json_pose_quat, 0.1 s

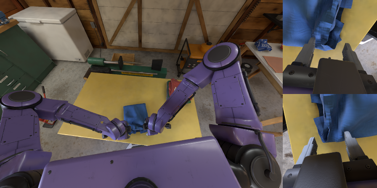R 253 -71 35, 12 13 -98, 99 0 13, 66. L 253 65 35, 13 -15 -98, -99 0 -13, 66. Base. Head -8 58. Camera 119 -10 681, 53 -7 -85, -14 -99 0
{"right": {"position": [0.253, -0.071, 0.035], "rotation": [0.003, -0.702, -0.706, -0.092], "gripper": 0.066}, "left": {"position": [0.253, 0.065, 0.035], "rotation": [0.006, 0.701, -0.706, 0.097], "gripper": 0.066}, "base": [0.000, 0.000, 0.000], "head": [-0.138, 1.011]}

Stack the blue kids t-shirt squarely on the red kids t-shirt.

{"right": {"position": [0.252, -0.072, 0.025], "rotation": [0.002, -0.702, -0.706, -0.094]}, "left": {"position": [0.252, 0.065, 0.024], "rotation": [0.003, 0.701, -0.706, 0.097]}}
